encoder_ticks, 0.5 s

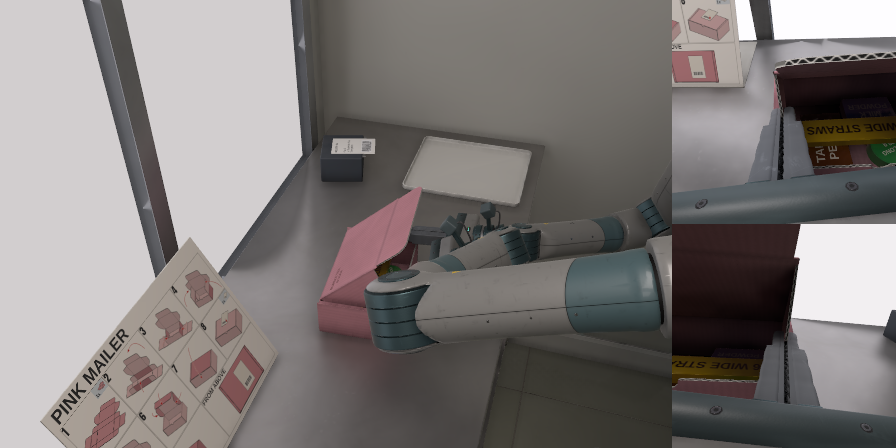R joints 0 24 -32 113 -47 -39 70, 632 -188 97, 99 5 -10, 4 -100 -6, 2. L joints 75 13 -115 117 13 -104 125, 605 24 123, 84 11 -53, 16 -98 6, 2. Torso joints 782. Base. Camera 304 963 1051, 30 -73 -61, -93 -35 -4
2053,2324,1680,3339,1512,1610,2848,2,2900,2190,740,3381,2193,863,3468,2,782,0,0,2048

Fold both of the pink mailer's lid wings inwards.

2060,2351,1670,3343,1534,1620,2833,0,2900,2189,741,3380,2194,862,3468,24,782,0,0,2048
